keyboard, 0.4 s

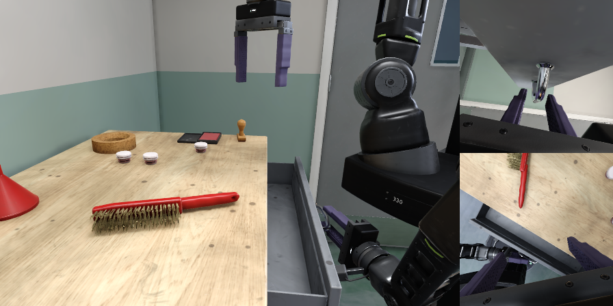R 64 49 652, 0 100 0, -62 0 79, 110. L 258 402 685, -27 -4 96, 8 -100 -2, 35. Camera 1202, 0 32 95, 100 -1 0

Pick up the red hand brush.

R> a1 f4 s2 L> d1 s3
